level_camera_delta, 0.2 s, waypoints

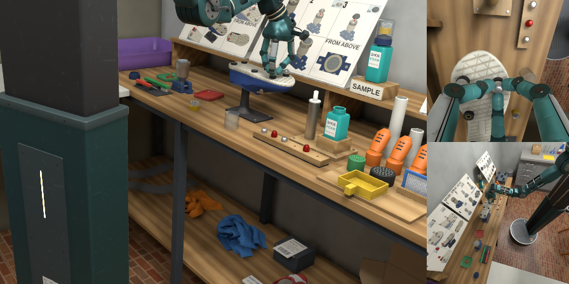R 200 321 1377, -3 100 0, -98 -3 -21, 13, tips 0 -15 152, 13 8 152, -13 7 151. Base. Camera 504, 2 38 93, 100 -6 0

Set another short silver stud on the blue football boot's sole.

R500502500500559504487t500504498i496497498m504495498 B500500500
